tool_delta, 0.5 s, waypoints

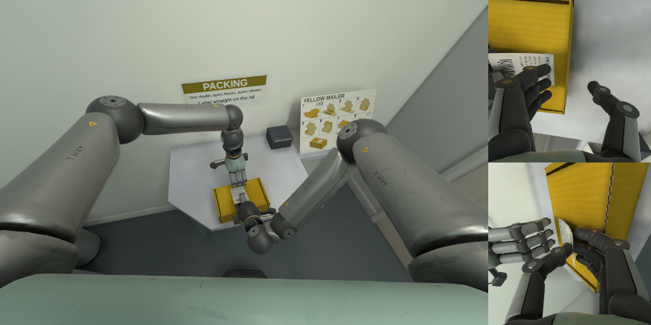R -9 658 306, -23 59 78, 15 81 -57, 0, tips 0 -3 142, 23 17 146, 0 10 144, -23 17 147. L -35 652 413, 2 100 -6, -28 7 96, 55, tips 0 37 145, 23 -36 147, 0 -36 147, -23 -36 147. Base. Head 1 53. Camera 1564, 0 80 60, 100 0 0

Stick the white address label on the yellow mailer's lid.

R500500500500500500500t500513492i500500500m500485493r500500500 L506496529500500500501t500500500i500500500m500500500r500500500 B500500500
